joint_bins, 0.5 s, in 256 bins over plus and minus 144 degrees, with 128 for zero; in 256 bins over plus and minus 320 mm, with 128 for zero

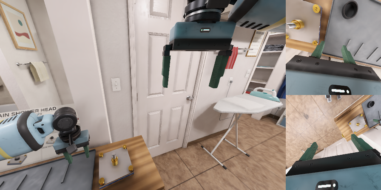R joints 154 21 -87 76 -52 115 -115, 419 -106 487, 0 0 -100, 0 100 0, 110. L joints 105 58 -81 109 88 -94 76, 470 301 125, 0 0 -100, -43 90 0, 56. Torso joints 451. Base. Camera 180 3 545, 93 3 -36, 3 -100 0

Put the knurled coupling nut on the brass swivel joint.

128 128 128 128 128 128 128 255 125 145 131 128 129 129 115 129 128 128 128 128
